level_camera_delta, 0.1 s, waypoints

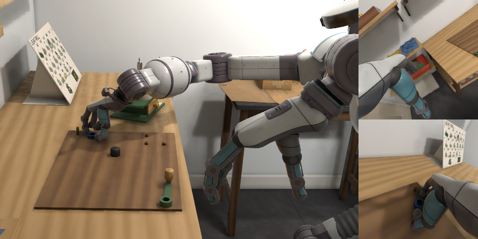R -270 657 1452, -22 95 -20, -66 1 75, 27, tips 24 25 133, 25 92 135, 9 54 93. L 145 376 652, 0 100 0, 100 0 4, 119, tips 21 13 152, 30 -130 154, 6 -130 154. Base. Camera 665, 2 37 93, 100 -5 0

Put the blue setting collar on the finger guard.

R500500500500499500487t500510500i501490500m500500500 L500500500 B500500500
